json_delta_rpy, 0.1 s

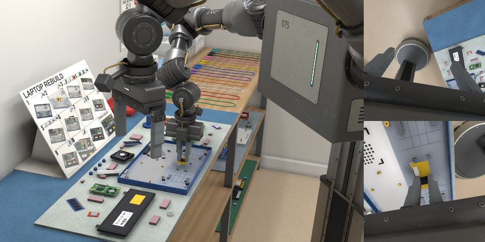R 250 -399 57, 0 0 -100, -82 57 0, 15. L 530 123 371, 0 0 -100, 34 -94 0, 110. Base. Camera 742 982 766, -31 -88 -37, -95 31 4

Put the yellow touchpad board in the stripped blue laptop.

{"right": {"position": {"x": -0.2, "y": -0.5, "z": -2.5}, "grip": 0.00}}
